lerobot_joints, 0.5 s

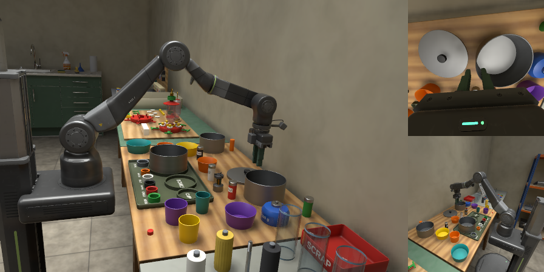R joints 6 55 52 0 73 -6, 704 -138 117, -1 0 -100, -1 -100 0, 24. Torso joints 480. Base. Camera 142 -1135 533, 31 91 -28, 95 -30 6
{"j1.pos": 6.3, "j2.pos": 55.3, "j3.pos": 52.0, "j4.pos": -0.1, "j5.pos": 72.9, "j6.pos": -5.8, "grip.pos": 22, "t1.pos": 480.1, "forward.pos": 0.0, "left.pos": 0.0, "turn_left.pos": 0.0}

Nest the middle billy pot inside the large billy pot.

{"j1.pos": 6.4, "j2.pos": 55.9, "j3.pos": 51.8, "j4.pos": -0.2, "j5.pos": 72.2, "j6.pos": -5.8, "grip.pos": 22, "t1.pos": 480.1, "forward.pos": 0.0, "left.pos": 0.2, "turn_left.pos": 0.0}
